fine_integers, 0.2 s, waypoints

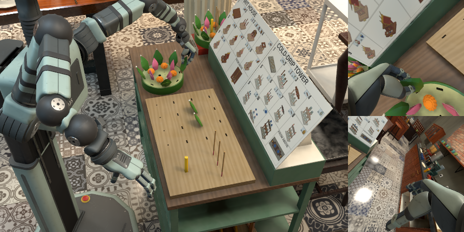R 443 -330 438, 0 0 -100, 100 0 0, 81, tips 13 -10 103, 18 89 104, 3 90 105, -11 90 102. L 357 643 113, -30 -23 -93, -75 -55 38, 6, tips 13 -30 105, 20 -48 105, 5 -48 106, -8 -34 53. Base. Camera 695 -876 1214, -19 71 -68, 97 24 -2
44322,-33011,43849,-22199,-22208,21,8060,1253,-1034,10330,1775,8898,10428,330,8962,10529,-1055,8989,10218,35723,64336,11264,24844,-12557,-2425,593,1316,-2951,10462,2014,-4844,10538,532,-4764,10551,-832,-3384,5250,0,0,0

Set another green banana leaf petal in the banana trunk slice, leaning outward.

44331,-33008,43848,-22202,-22210,25,8060,1251,-1032,10330,1776,8896,10428,329,8961,10529,-1056,8988,10219,34742,65687,10825,24115,-14226,-2769,0,1350,-3428,10295,1978,-4648,10480,518,-4544,10463,-834,-3385,5241,-3,-7,-2
